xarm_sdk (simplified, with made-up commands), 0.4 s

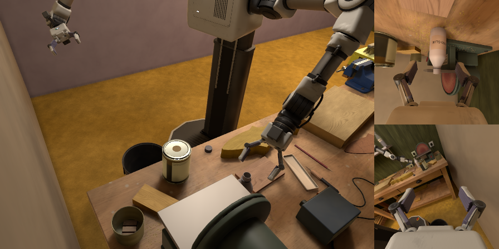R 635 -366 1007, 35 92 -18, 85 -40 -36, 96. L 601 528 920, 76 -5 -65, 6 100 -1, 85. Camera 1127 682 1483, -61 -48 -63, -65 76 5
right.set_servo_cartesian([635.1, -365.8, 1006.6, -116.6, -66.5, 3.6])
right.set_gripper_position(850)
left.set_servo_cartesian([601.0, 528.1, 920.5, -179.5, 49.7, 176.9])
left.set_gripper_position(757)

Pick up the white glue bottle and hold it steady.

right.set_servo_cartesian([634.9, -365.8, 1006.8, -116.6, -66.6, 3.6])
left.set_servo_cartesian([608.1, 530.2, 916.4, -180.2, 49.6, 176.8])
left.set_gripper_position(668)
